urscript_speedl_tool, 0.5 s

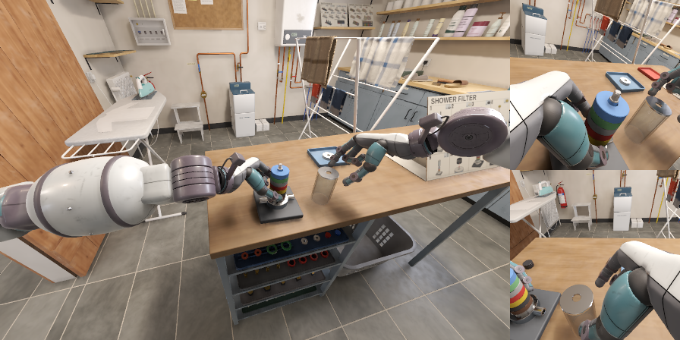R 255 311 406, -57 82 -7, -13 0 99, 43, tips 22 17 153, 22 104 155, 8 56 80. L 63 354 376, 76 64 -3, -3 0 -100, 27, tips 21 -25 153, 22 -90 155, 9 -55 92. Base. Camera 1287, 0 61 80, 100 0 0

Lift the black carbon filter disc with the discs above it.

speedl(in_tool([-0.001, 0.000, -0.084, 0.00, 0.00, 0.00]), a=5) # right
rq_move(151) # right
set_thumb([-0.002, 0.000, 0.000]) # right
set_index([-0.001, -0.004, 0.000]) # right
set_middle([0.000, -0.001, 0.016]) # right
speedl(in_tool([0.000, 0.000, 0.000, 0.00, 0.00, 0.00]), a=5) # left
rq_move(237) # left
set_thumb([0.006, -0.060, -0.018]) # left
set_index([0.010, 0.058, -0.020]) # left
set_middle([0.000, 0.000, -0.010]) # left
set_base([0.000, 0.000, 0.000])
